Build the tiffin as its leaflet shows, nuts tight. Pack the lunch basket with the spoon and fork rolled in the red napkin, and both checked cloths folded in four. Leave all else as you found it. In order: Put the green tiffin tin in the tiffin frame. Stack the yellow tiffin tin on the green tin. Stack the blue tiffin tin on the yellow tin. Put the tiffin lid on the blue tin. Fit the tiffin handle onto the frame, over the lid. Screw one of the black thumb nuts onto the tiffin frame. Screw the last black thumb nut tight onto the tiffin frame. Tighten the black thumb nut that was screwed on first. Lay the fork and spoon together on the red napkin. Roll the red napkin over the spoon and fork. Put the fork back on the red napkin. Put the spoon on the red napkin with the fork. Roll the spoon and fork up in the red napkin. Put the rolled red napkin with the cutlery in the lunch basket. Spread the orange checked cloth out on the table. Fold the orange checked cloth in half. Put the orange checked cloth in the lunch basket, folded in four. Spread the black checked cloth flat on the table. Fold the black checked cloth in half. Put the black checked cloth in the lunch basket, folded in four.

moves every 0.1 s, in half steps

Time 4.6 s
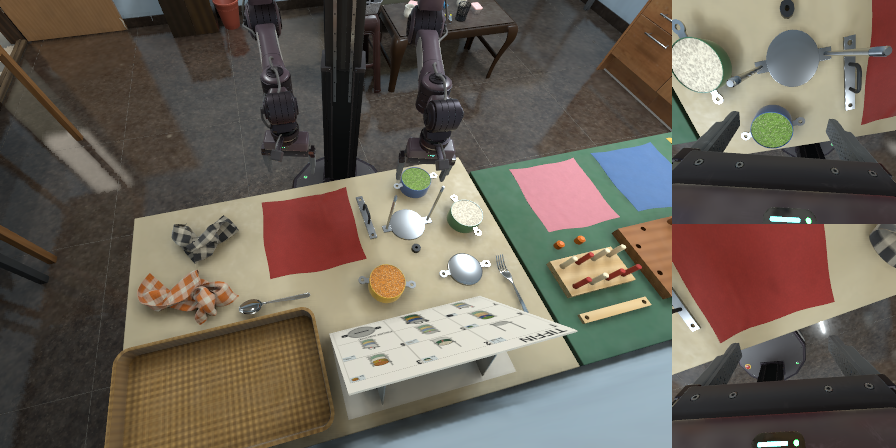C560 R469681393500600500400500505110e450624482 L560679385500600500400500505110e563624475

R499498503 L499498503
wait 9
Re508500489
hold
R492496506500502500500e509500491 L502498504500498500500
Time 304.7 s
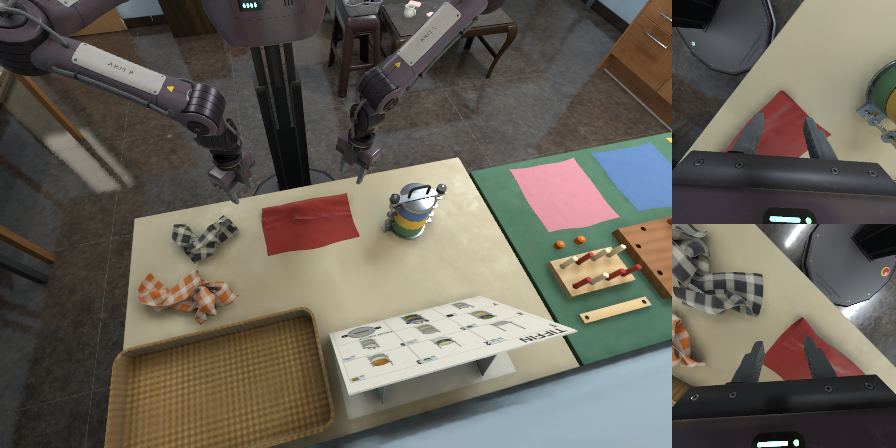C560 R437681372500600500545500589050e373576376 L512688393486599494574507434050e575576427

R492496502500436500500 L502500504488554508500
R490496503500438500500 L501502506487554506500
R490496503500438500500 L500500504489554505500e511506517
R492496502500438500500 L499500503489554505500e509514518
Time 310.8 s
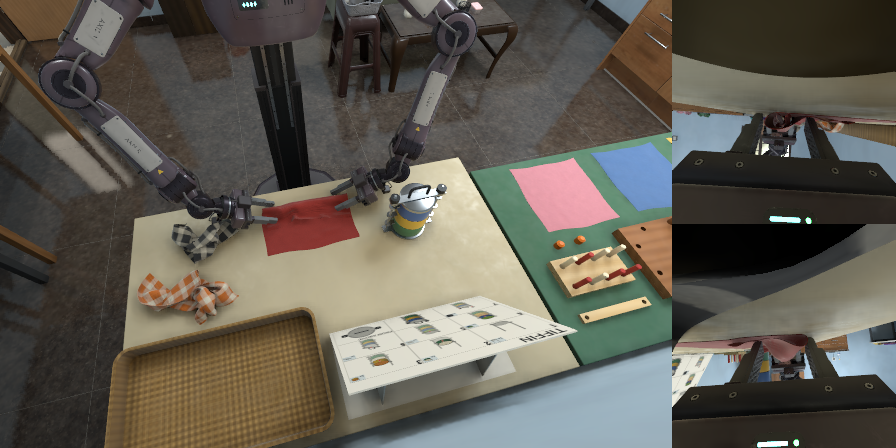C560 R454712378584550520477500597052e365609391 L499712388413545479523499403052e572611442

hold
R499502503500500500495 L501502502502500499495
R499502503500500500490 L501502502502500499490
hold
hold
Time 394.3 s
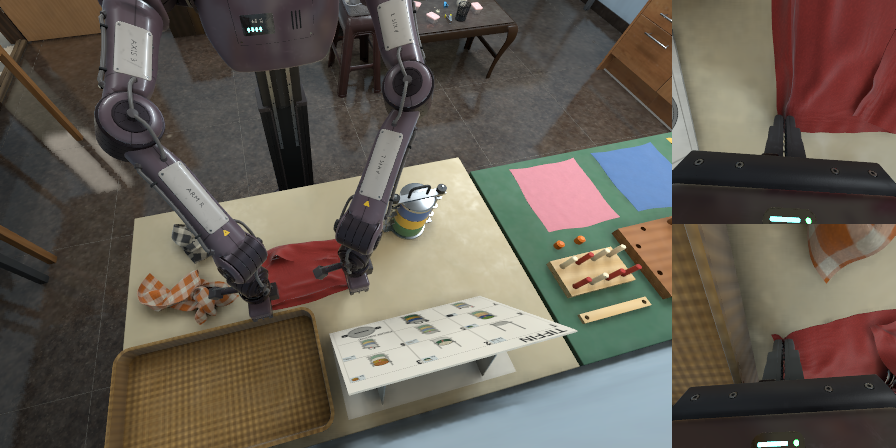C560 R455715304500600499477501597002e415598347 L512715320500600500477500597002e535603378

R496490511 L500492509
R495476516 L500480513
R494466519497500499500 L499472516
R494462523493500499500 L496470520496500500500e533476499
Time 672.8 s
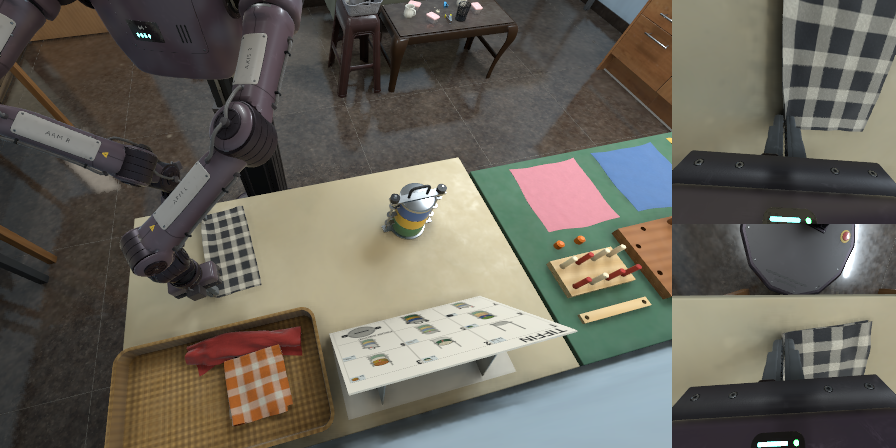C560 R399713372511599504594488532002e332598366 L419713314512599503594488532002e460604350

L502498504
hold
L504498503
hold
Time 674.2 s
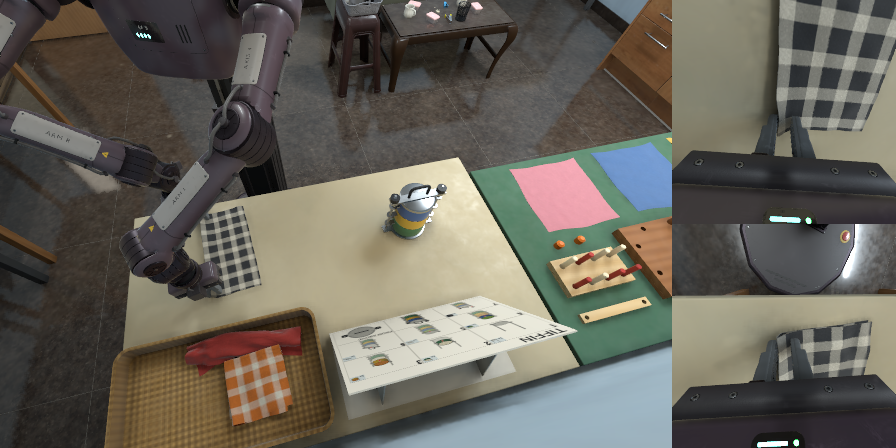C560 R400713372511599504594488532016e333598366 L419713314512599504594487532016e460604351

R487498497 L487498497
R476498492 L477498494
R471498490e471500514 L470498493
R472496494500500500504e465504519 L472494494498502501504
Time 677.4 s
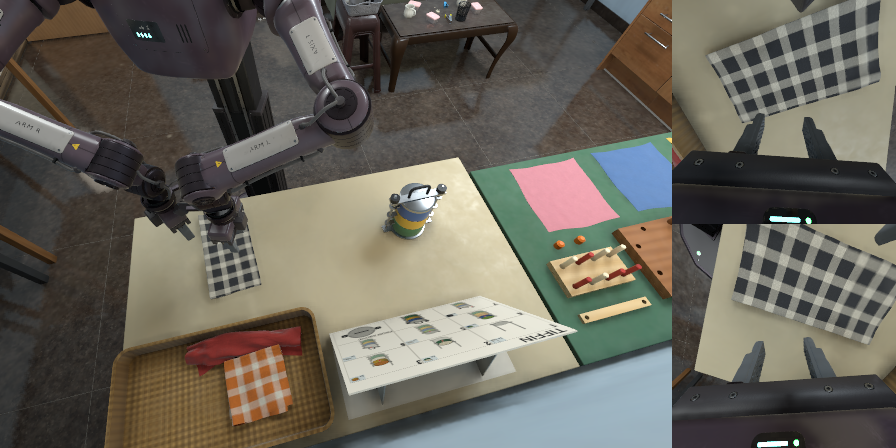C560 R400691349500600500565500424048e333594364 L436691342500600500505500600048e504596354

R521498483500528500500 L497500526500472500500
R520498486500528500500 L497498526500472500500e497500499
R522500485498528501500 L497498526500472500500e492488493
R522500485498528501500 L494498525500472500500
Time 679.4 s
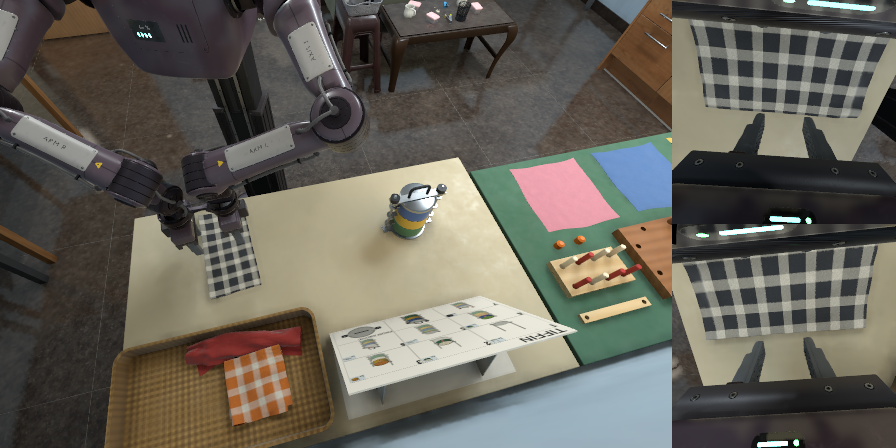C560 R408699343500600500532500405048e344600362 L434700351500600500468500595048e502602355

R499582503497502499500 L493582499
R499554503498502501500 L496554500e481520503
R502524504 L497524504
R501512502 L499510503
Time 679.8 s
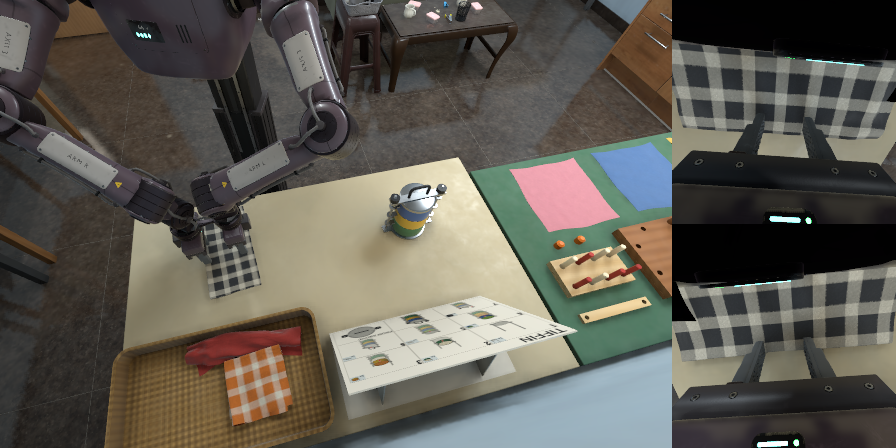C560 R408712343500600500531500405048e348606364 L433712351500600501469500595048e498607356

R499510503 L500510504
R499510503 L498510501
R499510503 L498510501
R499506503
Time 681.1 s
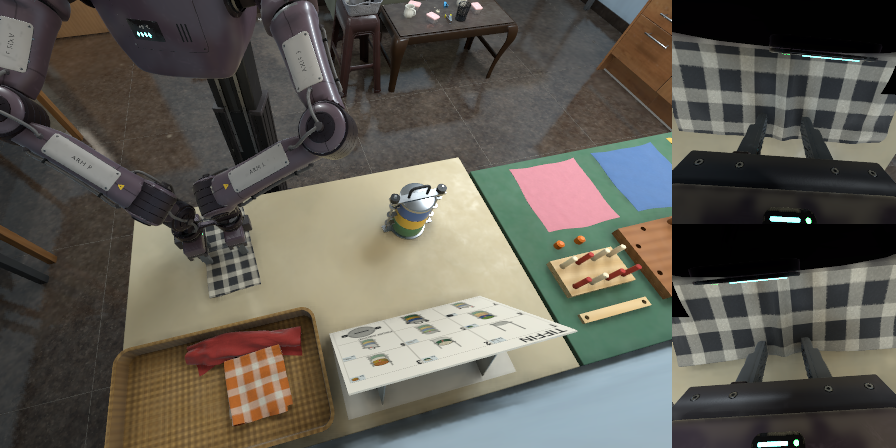C560 R409714343501600500531500405042e348607365 L433714351500600500469500595039e497608356

hold
R499504503500500500496
R499504503498500501505
R499504503498500501490
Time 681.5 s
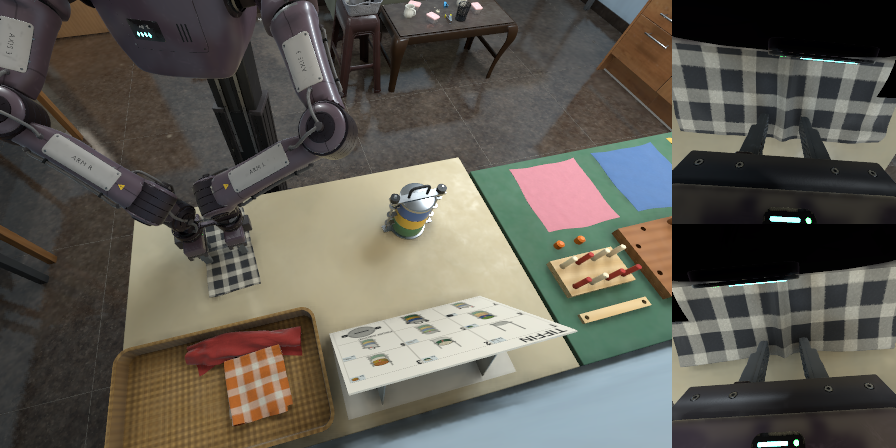C560 R409714343500600500531499405031e348607365 L433714351500600500469500595039e497608356

R499504503500500500500
R498504501500500500505 L501504502500500500495
hold
hold
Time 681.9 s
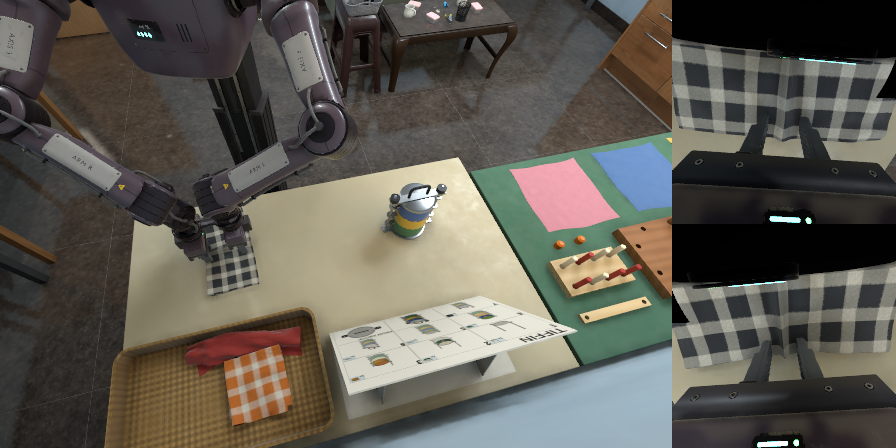C560 R409714343500600500531500405034e348607365 L433714351500600500470500595038e497608356

hold
hold
hold
R497504504500500500494 L501504502500500500495
hold
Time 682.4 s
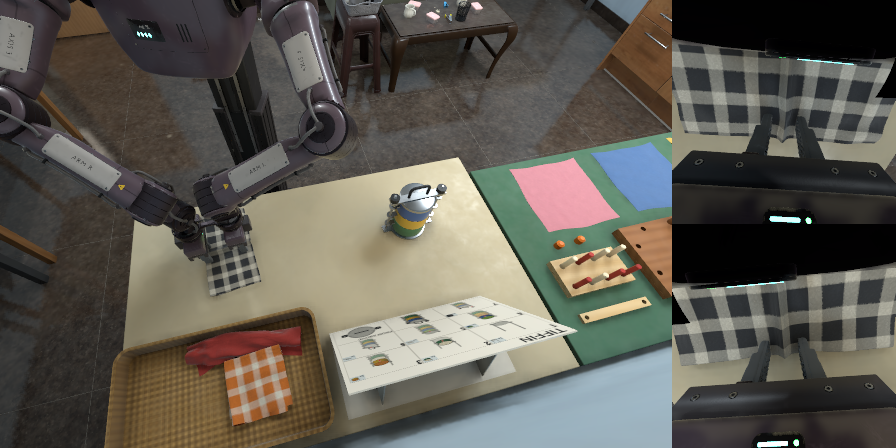C560 R409714343501600500531500405034e348607365 L433714351500600500470500595029e497608356

hold
hold
hold
hold
R498504501500500500496 L501504502500500500495
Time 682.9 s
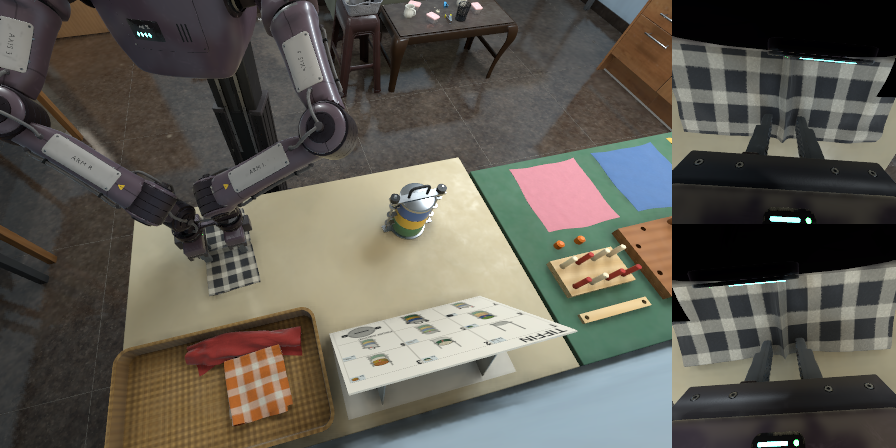C560 R409714343501600500531500405029e348607365 L433714351500600500470500595029e497608356

hold
hold
hold
hold
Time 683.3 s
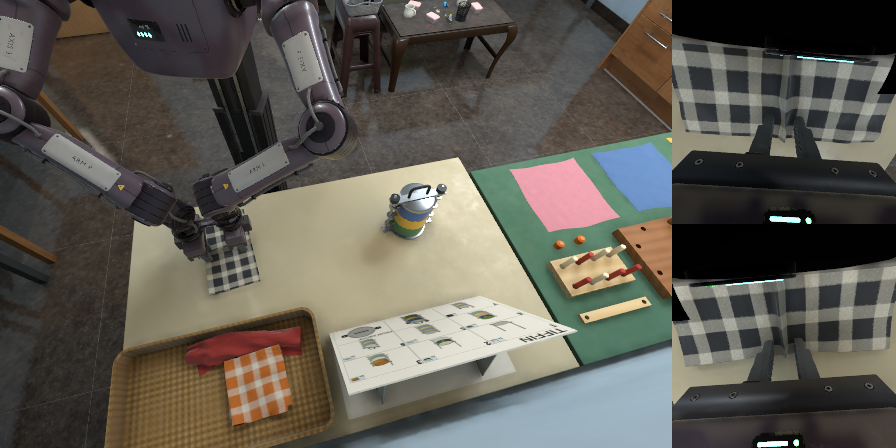C560 R409714343501600500531500405025e348607365 L433714351500600500470500595025e497608356

hold
R497504504498500501494 L501504502500500500495
hold
hold
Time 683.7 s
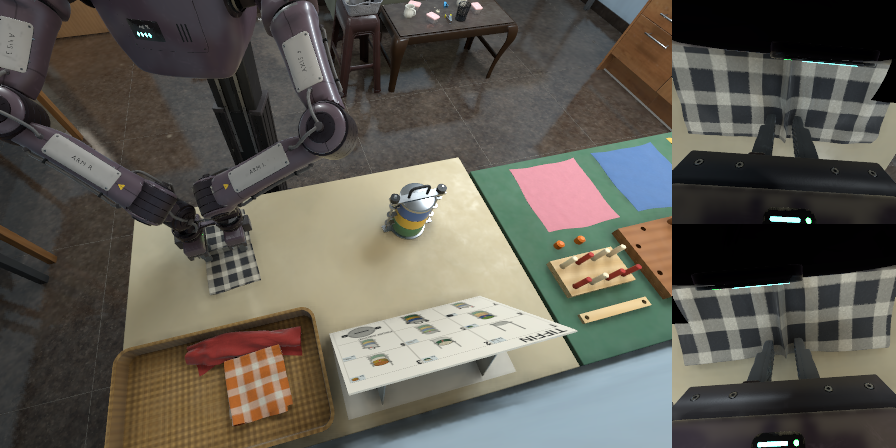C560 R409714343501600499531499405025e348607365 L433714351500600500470500595021e497608356

hold
hold
R498504501
R498504501500500500496 L501506502500500500495
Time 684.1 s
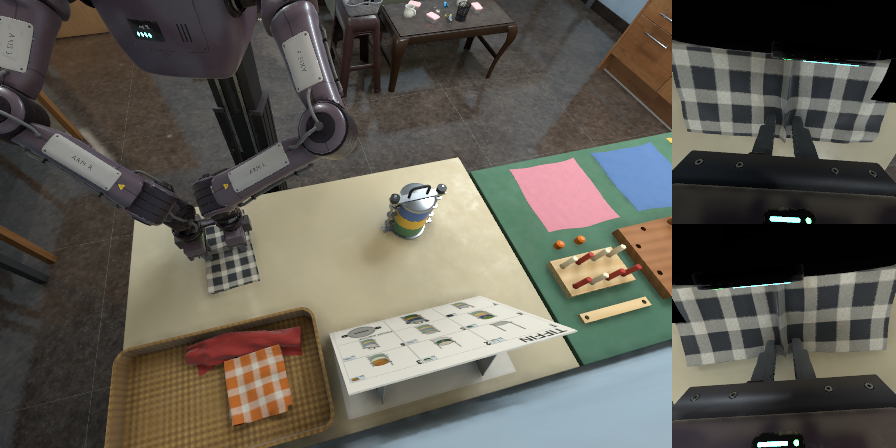C560 R409714343500600499531499405020e348607365 L433714351500600500470500595020e497608356

hold
L501504502500498500495
hold
L501506502500500500500
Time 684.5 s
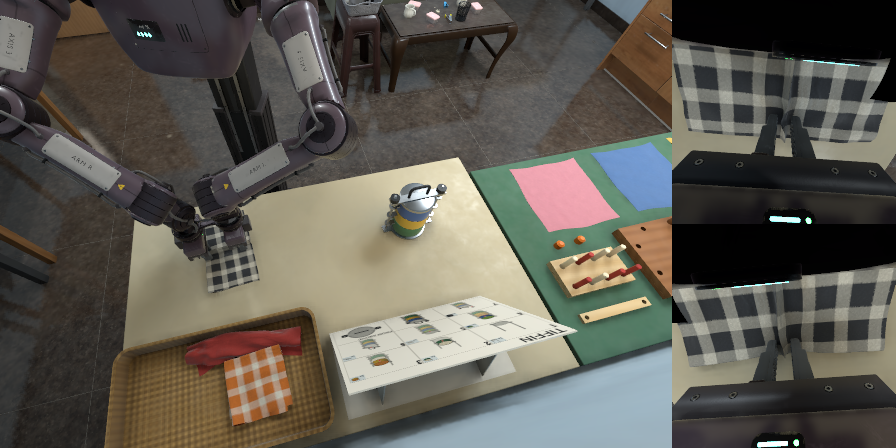C560 R409714343501600500531499405016e348607365 L433714351500600500469500595016e497608356

hold
R499504503500500500494 L502504504500500500494
hold
hold
hold
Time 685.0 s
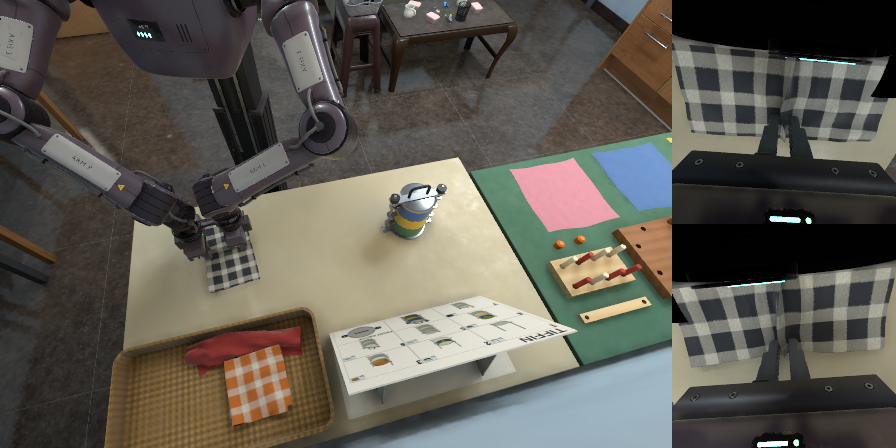C560 R409714343501600500531500405011e348607365 L433714351500600500469500595012e497608356

hold
hold
R497504504500500500496 L501506502500500500495
hold
hold
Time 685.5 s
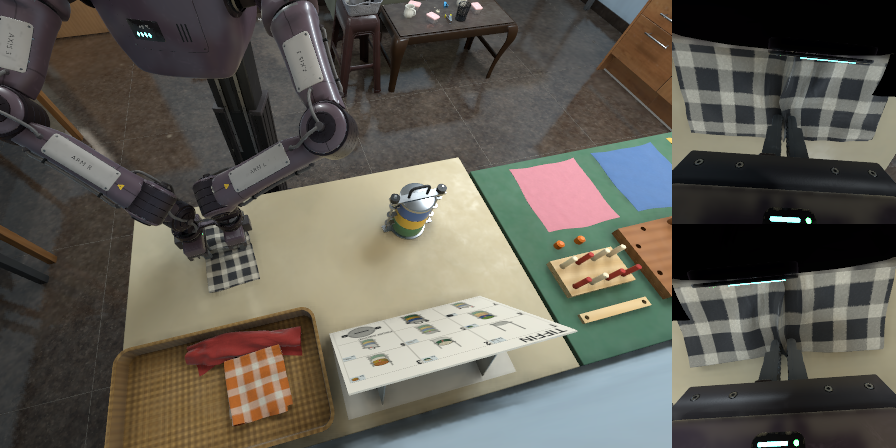C560 R409714343501600499530499405007e348607365 L432714351500600500469500595006e497608356

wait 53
R497500504 L503502501
R497498504 L503498501
R498494501 L501496502
R498492501 L501492502
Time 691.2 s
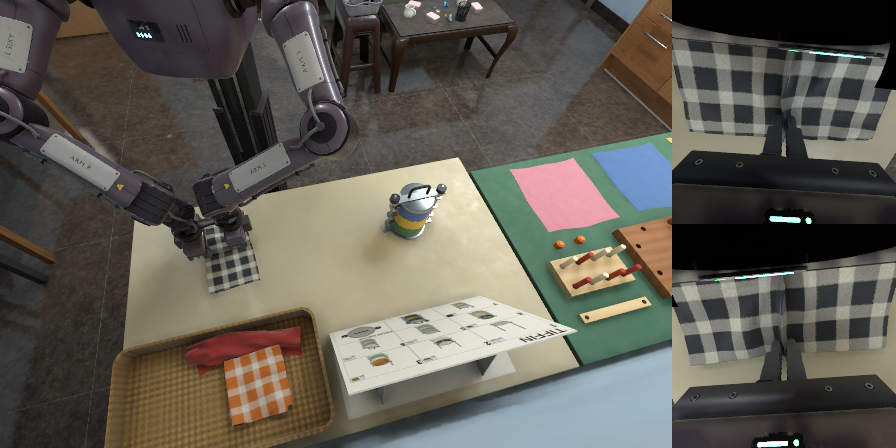C560 R408714343501600500531500405006e347607365 L433714351500600500469500595005e498608356

R499490503500500500495 L501490502
R499490503 L499490503500500500495
R499484503 L499484503
R499478503 L499478503
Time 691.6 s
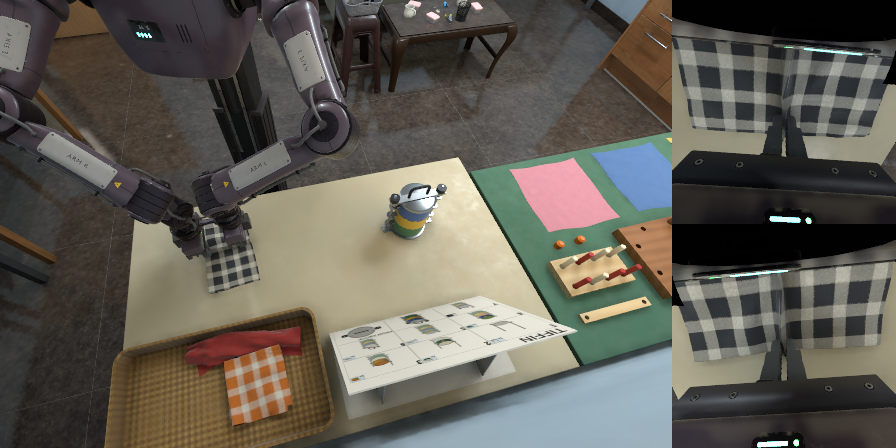C560 R409711343501600500531500405006e347606365 L433711351500600500469500595004e499607356

R498476501 L499476503
R498474501 L501476502
R499474503e498482492 L501476502
R499478503 L499476503
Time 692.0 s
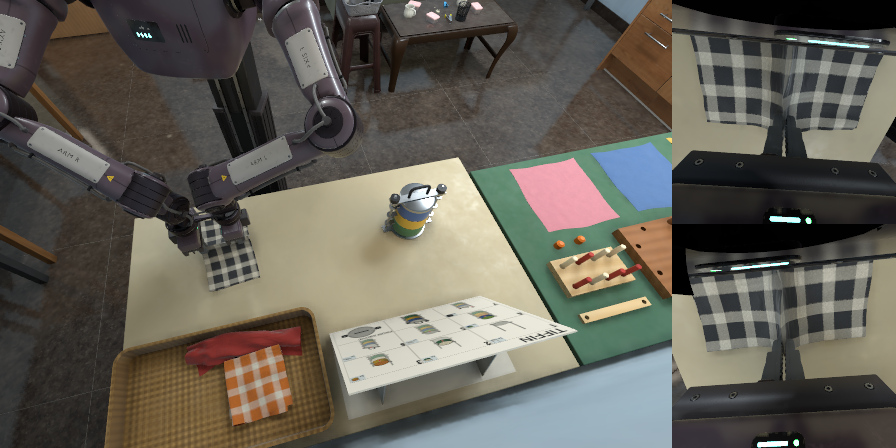C560 R408706343501600500531500405003e345603363 L433706351500600500469500595003e500605355

R499486503
L499496503
hold
hold
L500498500499500498500
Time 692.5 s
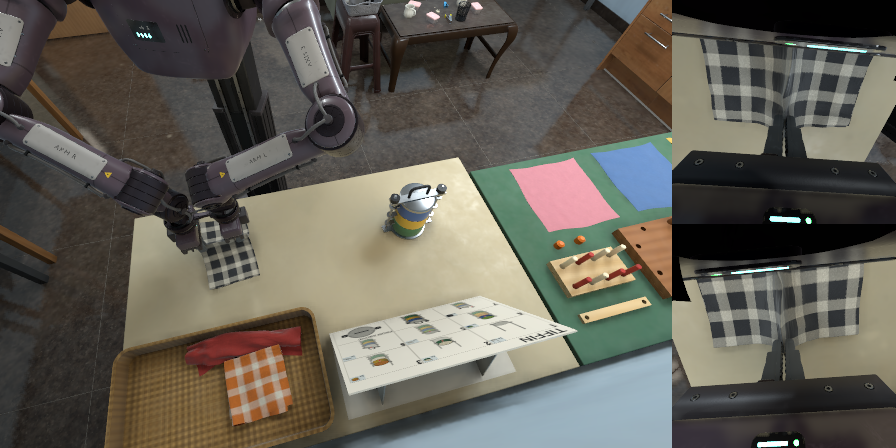C560 R408704343501600500531500405003e345602363 L433704351500600500469500595003e500604355

hold
hold
L499500503
hold
R498490501 L499490503
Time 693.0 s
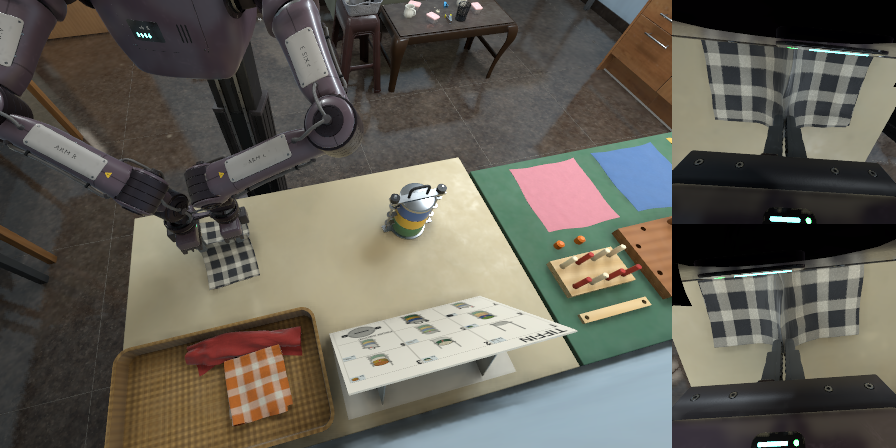C560 R408704343501600500531500405003e345602363 L433704351500600500469500595003e500604355

R497472499498500501500 L497472499
R495460498497502499500 L496460497497502499500
R496456500497502499500 L497456499e499476489
R496456502 L497458499497500499500
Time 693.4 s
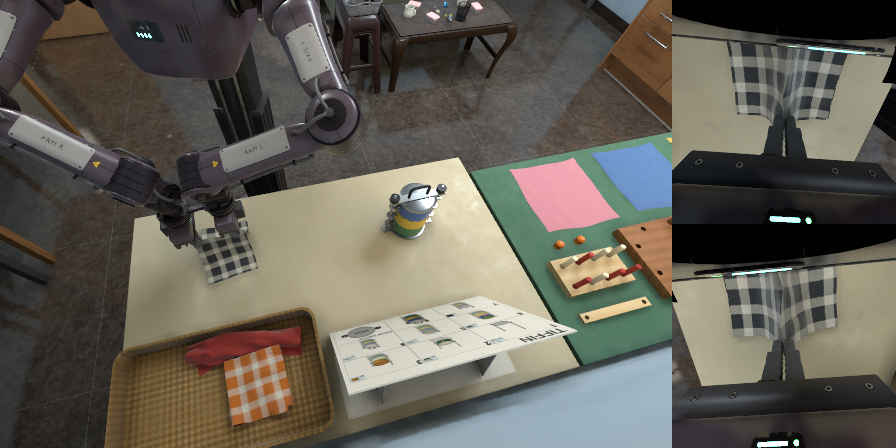C560 R408696343501600498530498405003e342598363 L432696350500600499470502595003e501601354

R497456499497500499500 L496458497497500499500e496474488
R497458499497500499500 L496458497497502499500e492464484
R496458497497502499500e493474495 L497458499497502499500e487458482
R495458498498502501500e496462491 L497458499496500497500e488454481
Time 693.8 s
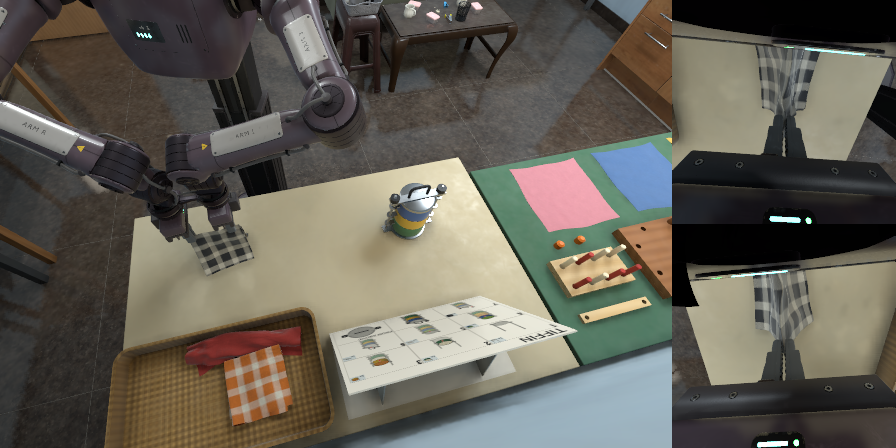C560 R407686342502600496529496404003e339593362 L432687349501600496471504596003e500593351

R496458500497500499500e496460491 L497458499e488454484
R492460493496500500500 L492458493497502499500e484454486
R487462482495502498500 L486462480495502498500e479452484
R482464473493502499500e481474503 L482466469492502497500e469450482
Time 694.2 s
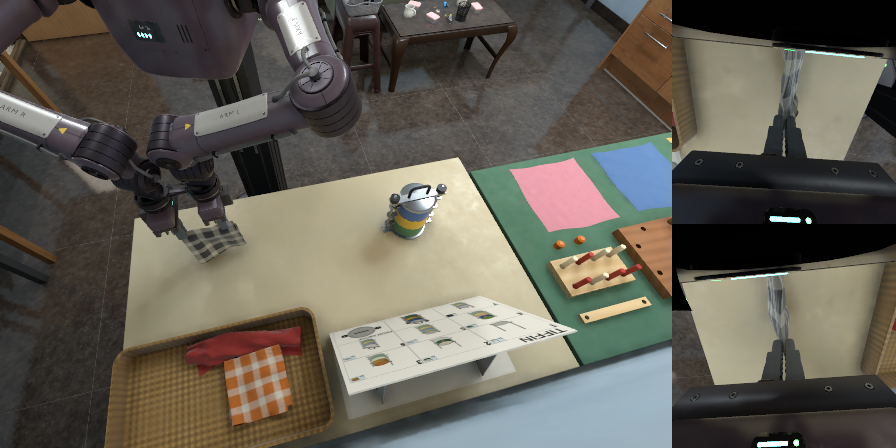C560 R405678339502600492528492404003e337586361 L430678346502600493472507596003e496582347

R479466470492502497500e485462501 L481466465492502497500e471452486
R480466468492502497500e483460502 L481464467492502497500e468450489
R480466469492502497500e482472504 L480464469492502497500e471458492
R481464471492502497500e483480506 L482466469492504497500e475470494
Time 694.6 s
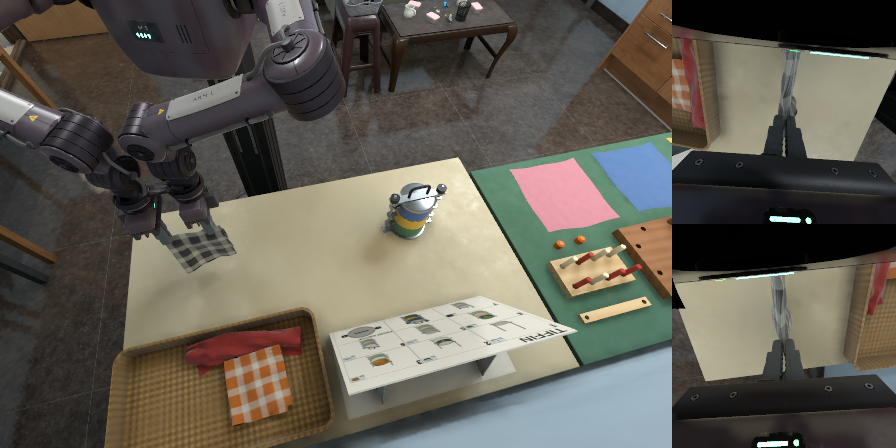C560 R401670331504599487526486405003e332578361 L425670338504599487474513596003e490572345

R481464471493502499500e483478506 L482466469492504497500e483476497
R481470465493502499500 L481470465492502497500e476482496
R479478457492502497500 L480476454492500497500e476488496
R477482449492502497500 L477482449493500499500e471490496
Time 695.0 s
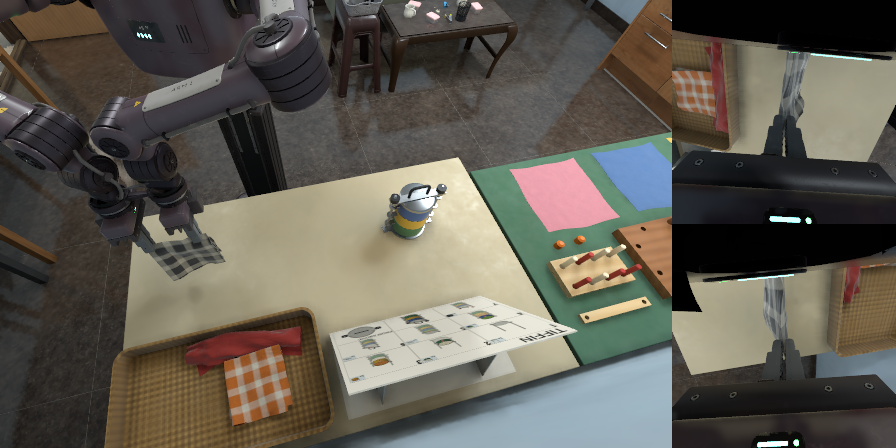C560 R396665322505598481524480405003e328574363 L421665328505598482475519595003e485568344

R476484447493500499500 L476484447491502500500
R477482449491500500500 L477482449490502498500
R478480451490502498500e489504505 L477482449492500497500
R476482452492502497500 L477482449492500497500
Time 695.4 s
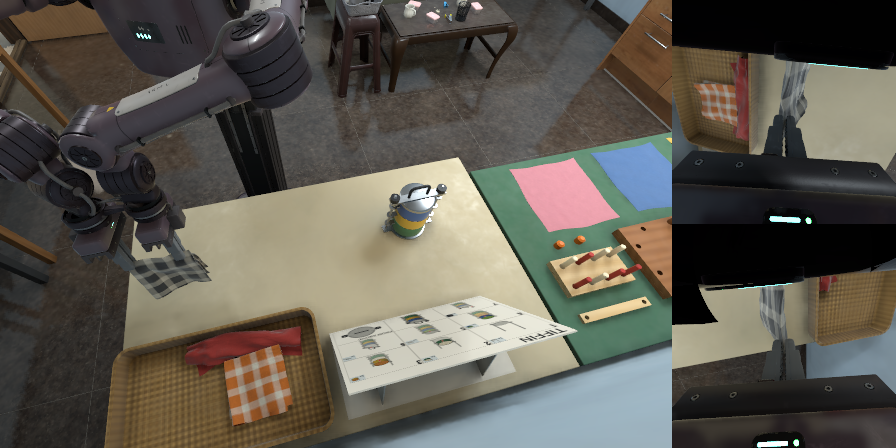C560 R391661310506597475523474406003e326573364 L416661316507597476476525594003e479566343

R475484450492500497500 L477482449493500499500
R476482447490500498500 L479482448491502500500
R479482448493502499500 L479484448490502498500
R478482451493502499500 L479482448492500497500
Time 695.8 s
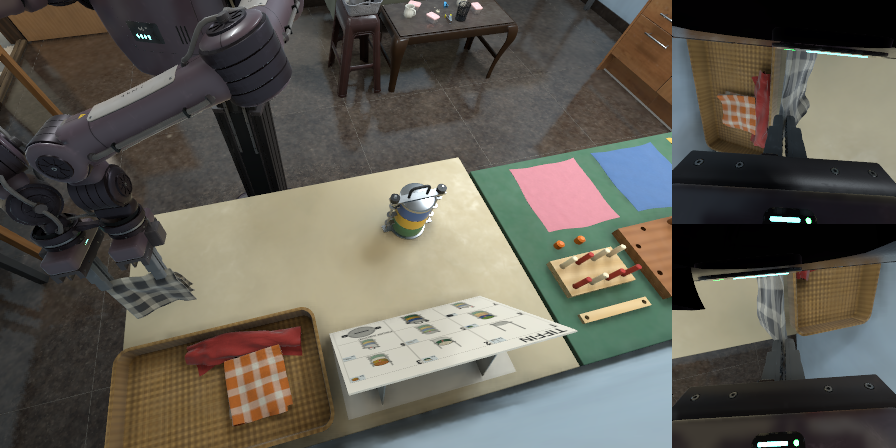C560 R385657298507595470522469408003e325573365 L410658304508595470477531592003e472565343

R478482451492500497500 L479482448492500497500e459494502
R483484461493500499500 L483486461493500499500e468494503
R492492484 L493492486
hold
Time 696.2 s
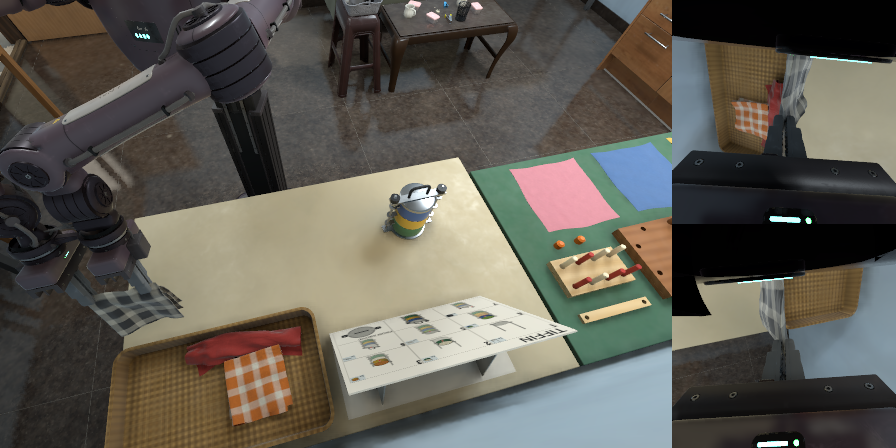C560 R382655291508594467522466409003e325572365 L407656297509594467477534591003e466563344

hold
hold
hold
hold
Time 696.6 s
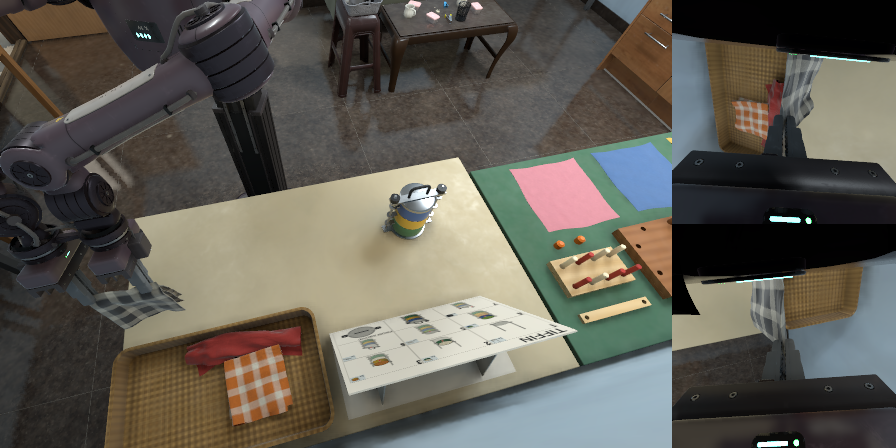C560 R382655291508594466522466409003e325572365 L407655297508594467477534591003e466563344

L504500503
R504498503
hold
hold
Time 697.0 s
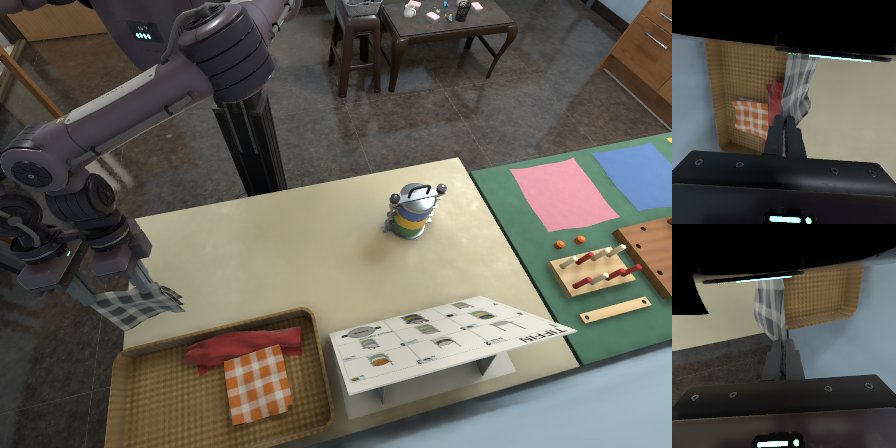C560 R383655291508594466522466409003e325572365 L408656297508594467477534591003e466563344

hold
hold
hold
hold
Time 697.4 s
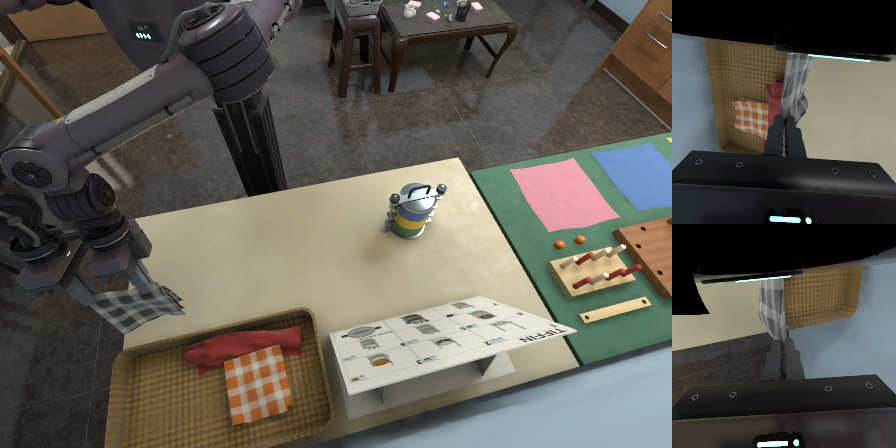C560 R383655291508594466522466409003e325572365 L408656297508594467477534591003e466563344

hold
hold
hold
hold
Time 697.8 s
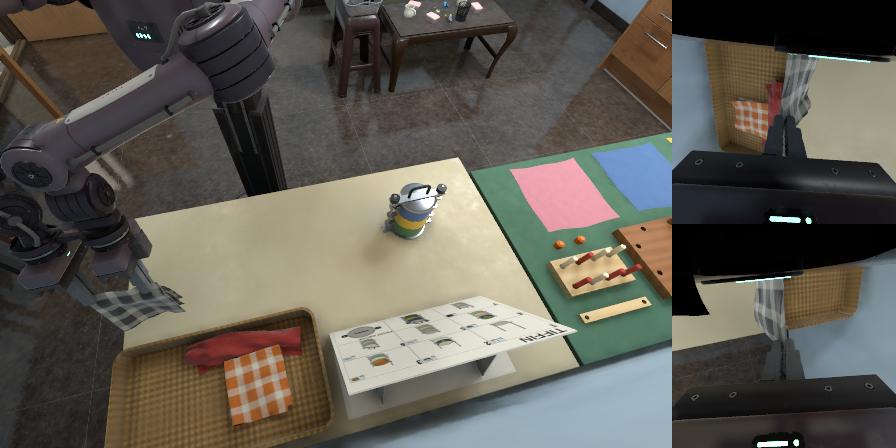C560 R383655291508594466522466409003e325572365 L408656297508594467477534591003e466563344

hold
hold
hold
hold
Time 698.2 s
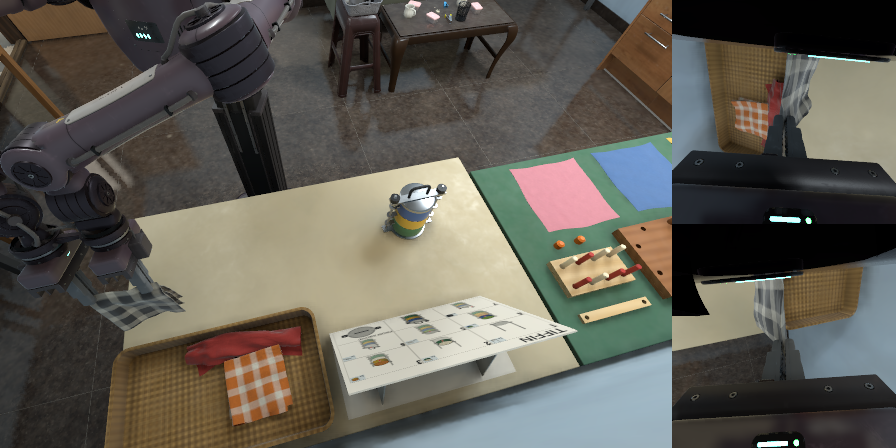C560 R383655291508594466522466409003e325572365 L408656297508594467477534591003e466563344

hold
hold
hold
hold
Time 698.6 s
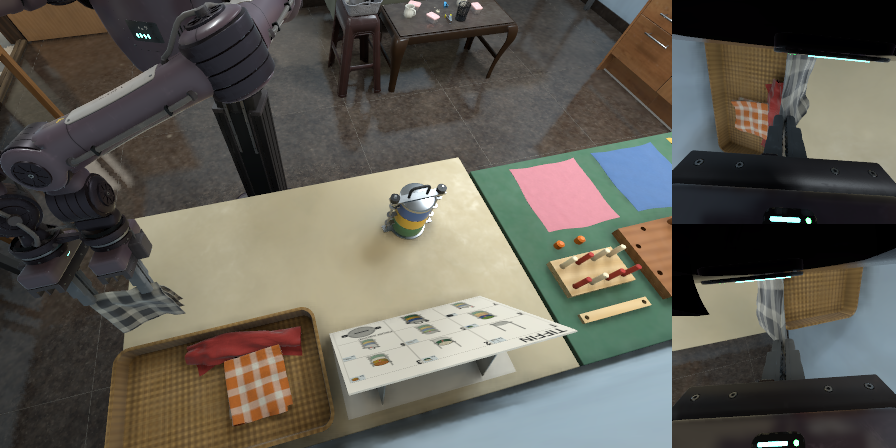C560 R383655291508594466522466409003e325572365 L408656297508594467477534591003e466563344

hold
hold
hold
hold
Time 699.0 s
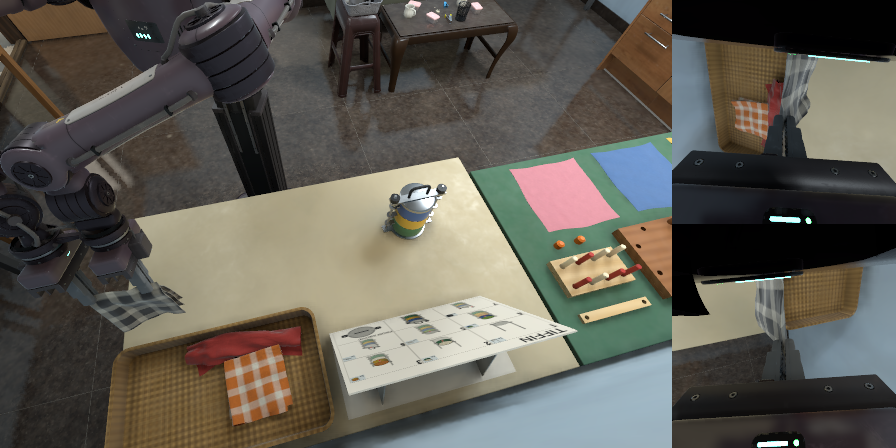C560 R383655291508594466522466409003e325572365 L408656297508594467477534591003e466563344

hold
hold
hold
hold
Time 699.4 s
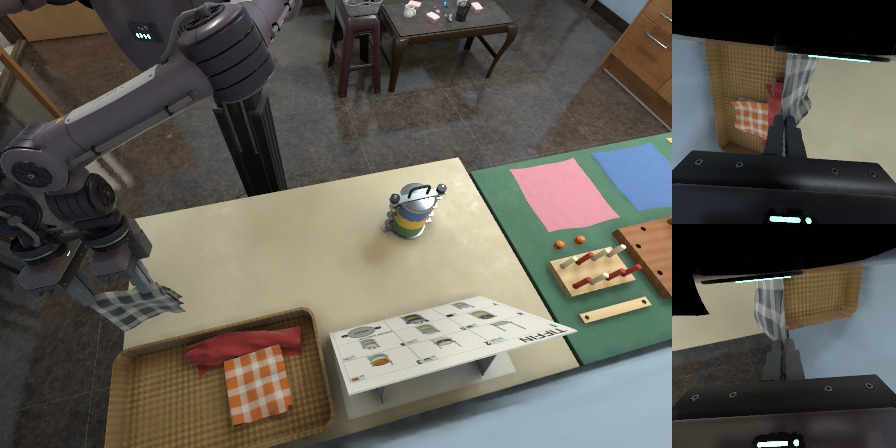C560 R383655291508594466522466409003e325572365 L408656297508594467477534591003e466563344

hold
B503502500
B510507500
B519513500
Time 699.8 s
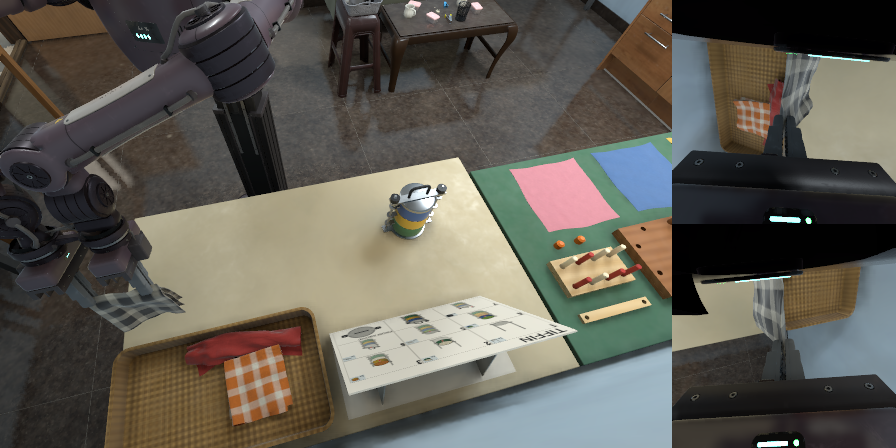C560 R384655289508594466522465409003e326572363 L409655295509594467478535591003e467563342

B528518500
B534522500
B537525500
B537525500
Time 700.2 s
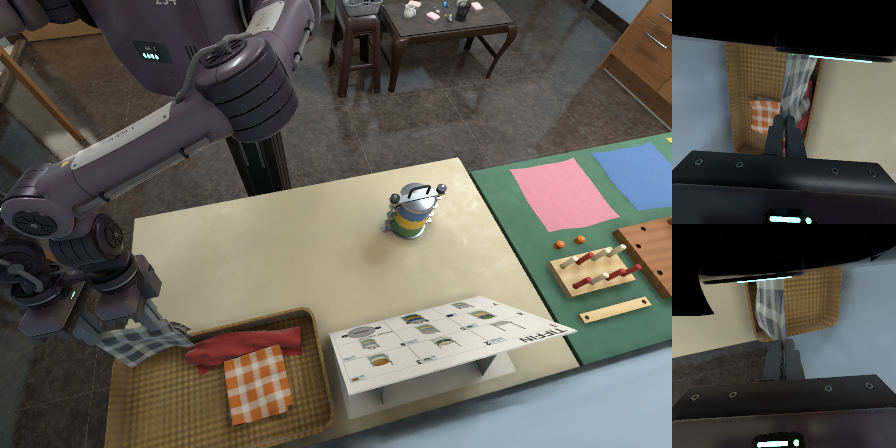C560 R393656271508594467522466409003e335572347 L418656277508594467477534591003e475564327

B534523500
B529519500
R497494508499500498500 B522514500
B513508500
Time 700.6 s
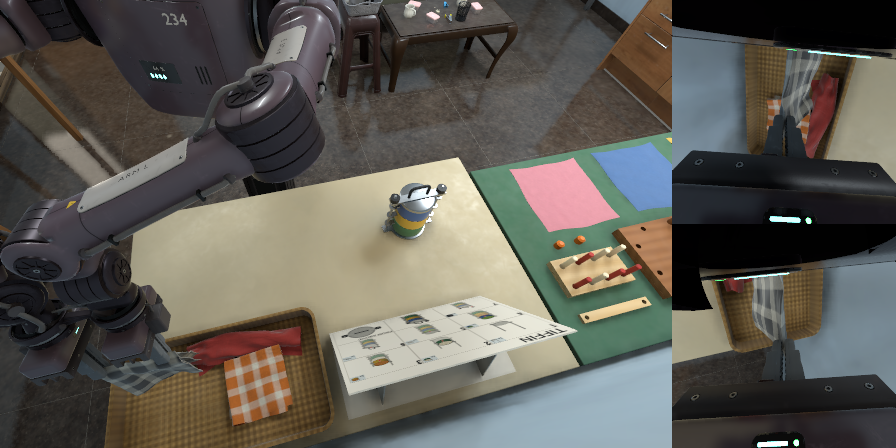C560 R399655259508594467522466409003e341572334 L424656265508594467477534591003e482563312

hold
hold
B500500500
hold
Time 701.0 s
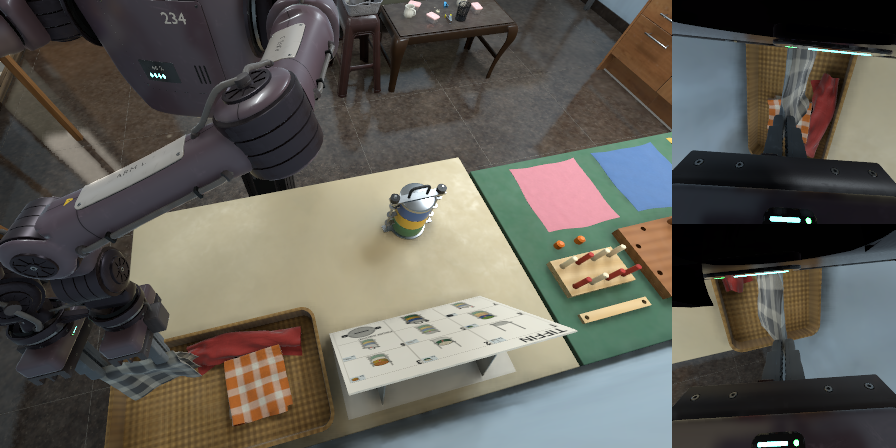C560 R399655260509594466522465409003e341572333 L424655266509594467478535591003e483563311

hold
hold
R503500501 L503502501
R501508506e505514497 L501508506e496514500
